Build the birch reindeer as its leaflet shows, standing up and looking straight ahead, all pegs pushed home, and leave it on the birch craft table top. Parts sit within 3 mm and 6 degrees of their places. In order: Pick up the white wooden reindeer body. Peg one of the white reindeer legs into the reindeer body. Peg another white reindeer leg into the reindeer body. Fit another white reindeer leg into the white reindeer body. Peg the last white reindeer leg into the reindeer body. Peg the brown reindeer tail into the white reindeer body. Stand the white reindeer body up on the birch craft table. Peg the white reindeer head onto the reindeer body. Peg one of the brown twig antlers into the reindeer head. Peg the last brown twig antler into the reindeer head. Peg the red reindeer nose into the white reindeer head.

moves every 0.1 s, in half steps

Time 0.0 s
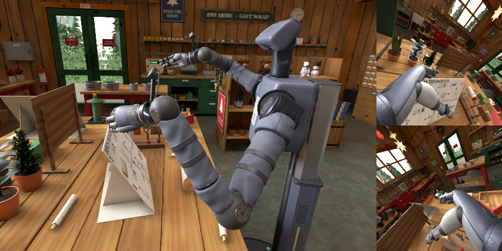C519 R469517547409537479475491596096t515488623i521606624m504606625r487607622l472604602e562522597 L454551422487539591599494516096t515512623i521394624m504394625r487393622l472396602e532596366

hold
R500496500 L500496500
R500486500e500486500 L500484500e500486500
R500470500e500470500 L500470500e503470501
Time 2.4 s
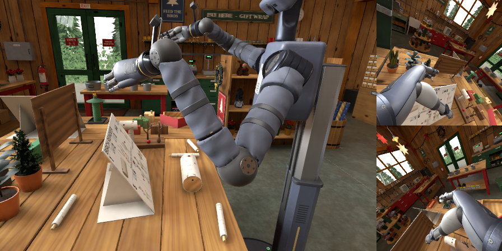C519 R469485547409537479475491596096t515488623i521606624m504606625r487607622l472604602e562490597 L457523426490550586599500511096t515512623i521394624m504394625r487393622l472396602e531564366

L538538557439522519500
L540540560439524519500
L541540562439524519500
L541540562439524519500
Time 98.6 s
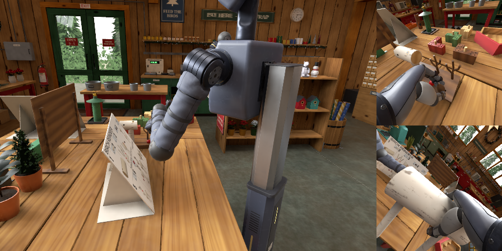C519 R518528563484599501405485472070t518503625i519594626m505582626r488585622l472598606e597542593 L461613546530587540584495447014t515469624i524440626m506438625r490457555l478458551e478588438

L506454427541484455500e517508390
Rr500498500 L507454426542482457500t503479493i497513495m499510496e531504391
Rr500495500 L509454425543480459500t503476491i497514494m499511495e547500394
L514454425542476461500t503475491i497515494e560498397
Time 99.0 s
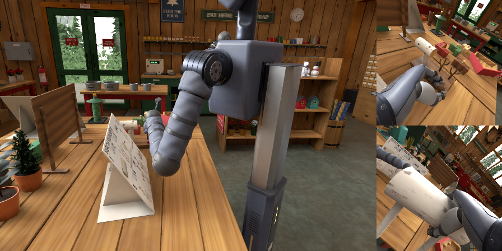C519 R518528563484599501405485472070t518503625i519594626m505582626r488585621l472598606e597542593 L462603533545561566588485455014t515469624i524441626m506438625r490457555l478458551e485589414

Rr500501500 L515452424542472461500e577494402
Rr500503500 L516450421543470463500
L517448418543466467500
Rr500497500 L520444416543462470500
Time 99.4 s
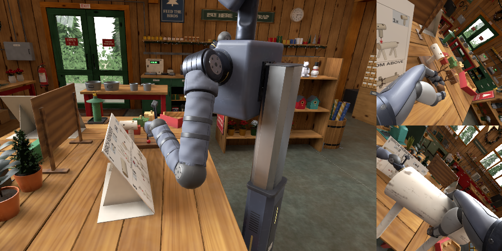C519 R518528563484599501405485472070t518503625i519594626m505582626r487587622l472598606e597542593 L466589514535519592592472471014t515469624i524441625m506439625r490457555l478458551e505586394

Rr500494500 L521442413541460471500
L521446418537462476500
Rr500502500 L513466448524476486500
hold
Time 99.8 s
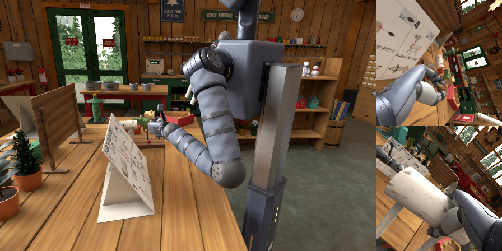C519 R519528563484599501405485472070t518503625i519594626m505582626r487585622l472598606e597542593 L469579501515495599592464484014t515469624i524441625m506439625r490457555l478458551e531579385

hold
Rr500496500
hold
Rr500498500
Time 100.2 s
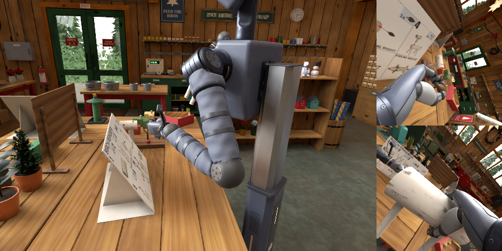C519 R518528563484599501405485472070t518503625i519594626m504582626r487584622l472598606e597542593 L469579501515495599592464484014t515469624i524441625m506439625r490457555l478458551e531579385

Rr500503500
L502500496
Rr500499500 L501500497
Rr500494500
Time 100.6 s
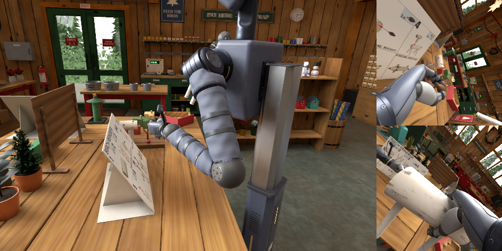C519 R518528563484599501405485472070t518503625i519594626m505582626r487586622l472598606e597542593 L469579501515495599592464484014t515469624i524441625m506439625r490457555l478458551e531579384

hold
Rr500501500
Rr500503500 B500500502
B500500508
Rr500497500l500497501 B500500516
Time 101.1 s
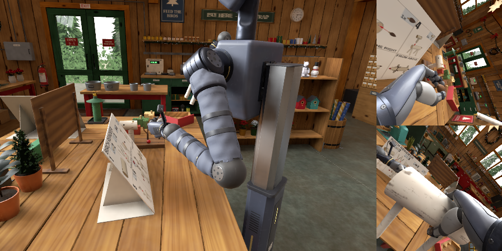C519 R517528563484599501406485471070t518503625i519594626m505582626r487586622l472598606e596542593 L469579500514495599592464485014t515469624i524441625m506439625r490457555l478458551e532579384

Rt500541497r501494499 B500500525
R498494497 L498500497500498500500 B500500534
Ri500480502r500503500l500495502 B500500541
B500500548
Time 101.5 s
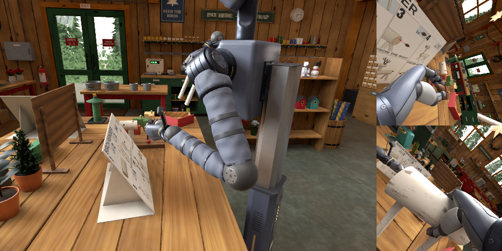C519 R508528558484599499409485462070t519502625i519594626m505581626r488584621l472597606e583542596 L465579490503495600593464495014t515469624i524441625m506439625r490457555l478458551e540579382

R499496498 B500500555
Rt497541497r500496500l501496502 B500500561
Rr500494500 L501500497 B500500566
B500500570
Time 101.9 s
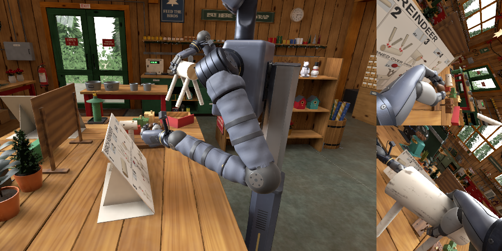C519 R491528546485599496417485446071t519503625i518595626m504581626r487584622l472596606e558542597 L462579472485495599593464512014t515469624i524441625m506439625r490457555l478458551e555579379

R502494496i500478502r500503500l501498501 B500500574
B500500577
Lt502475491i497515494m500509496 B500500580
Rr500495500 B500500581
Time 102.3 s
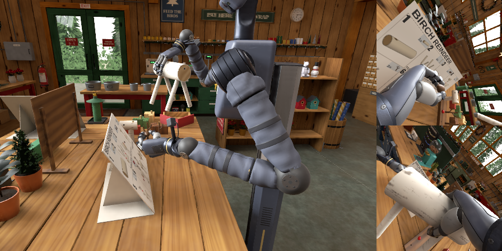C519 R473528526486599493432485428071t518503625i518595626m504581626r487587622l472598606e526542592 L462579448462495593587464533014t515469624i523441625m506438625r490457555l478458551e575579380

B500500581
Rr500497500 B500500580
Rr500503500 B500500579
L502498499 B500500576
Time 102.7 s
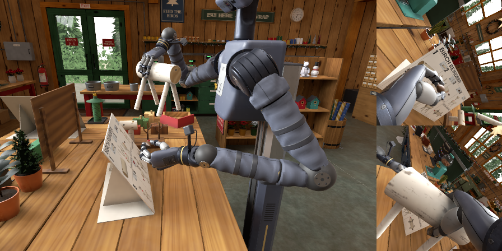C519 R460528502488599490452485413071t518503625i518595626m504581626r487585622l472598606e496542579 L469579424441495580576464554014t514469624i523441625m506438625r490457555l478458551e595579385

Rr501500500 Lt503479493i498514495m500508497 B500500573
Rr500494499 Lt503483495i499512496m500506498 B500500569
B500500564
Rr500501500 B500500557
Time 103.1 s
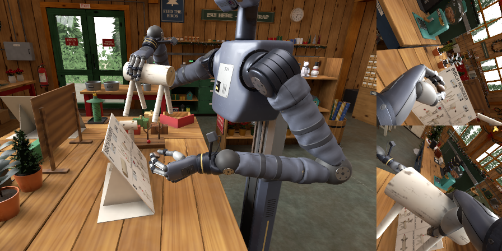C519 R454528482490599487470485406071t518503625i518595626m504581626r488584621l472598606e472542562 L478579406427495568565464567014t514469624i524441626m506438625r490457555l478458551e611579394

Rr500504500 Lt503482494 B500500551
B500500545
Rr500497500 B500500537
Rr500494500 L501500502 B500500529
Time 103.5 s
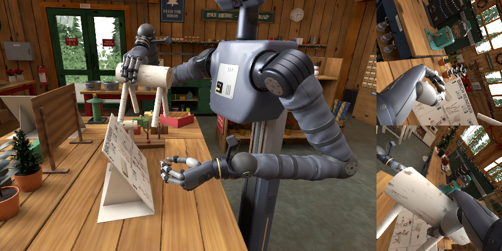C519 R453528464493599486485485402071t518503625i518595626m504581626r487586621l472598606e459542548 L488579393416495555553464577014t514469624i525441625m506438625r490457555l478458551e620579401

R502496503 B500500521
Rt498541497r500503500 B500500513
R502494503 L501498502 B498500506
B490500506
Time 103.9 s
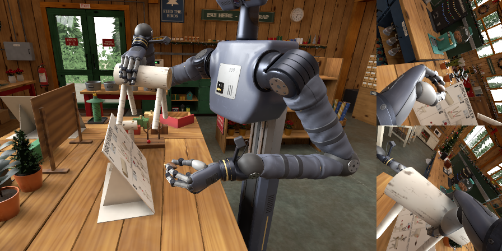C519 R453529459493599486490485402071t518503625i518595626m504582626r487586622l472598606e456542544 L491579390414495551549464579014t514469624i525441626m506438625r490457555l478458551e623579404

Rr500494500 B476500513
B461499522
Rr500496500 Li497512495 B451499529
Rr500503500 B447499530
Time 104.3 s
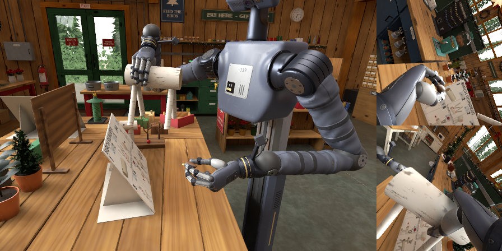C519 R466529460494599485496485401071t517503625i518595626m504581626r487584622l472598606e465542545 L509579393411495546544464582014t514469624i525441625m506438625r490457555l478458551e639579415

R508492502 B448499530
B455499527
Rr500495500l500496502 B467499520
R489500497 B483500509
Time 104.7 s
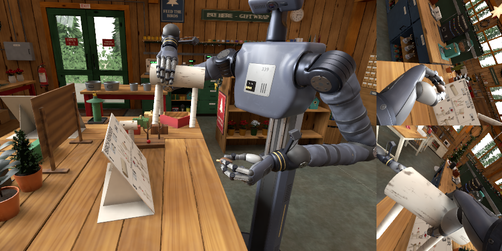C519 R484528462495599485503485401071t517503625i519595626m504582626r487587622l472598606e475542545 L532578399408495539538464585014t514469624i525442625m506438625r490457555l478458551e660579431

Rt499541497r500497500
Rr500503500 Lt504483494
L494502497
R504494502r501500500
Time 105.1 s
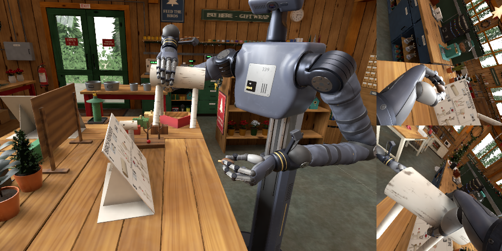C519 R484529461495599485504485401071t517503625i518595626m504582626r487586622l472598606e476542546 L533579399408495538537464586014t515469624i525442625m506438625r490457555l478458551e661579431

Rr501494499
Lt504481494i496513495m501507497
Rr500501500
Rr499503500 Lt504480494
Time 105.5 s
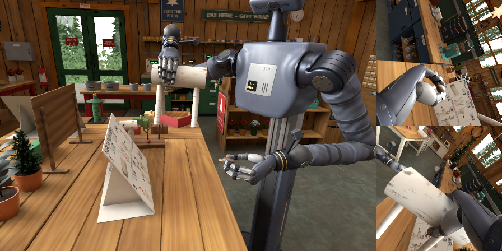C519 R486528462495599485504485401071t517503625i518595626m504581626r488584621l472598606e476542546 L534579399408495538537464586014t515469624i523441625m507438625r490457555l478458551e661579431

Lt504479493
Rr500497500
R508510486501504497500r501494500 L512504493509498499500i498514494m499508497
R513534462500512493500r500497500 L526512478523494496500t503478493
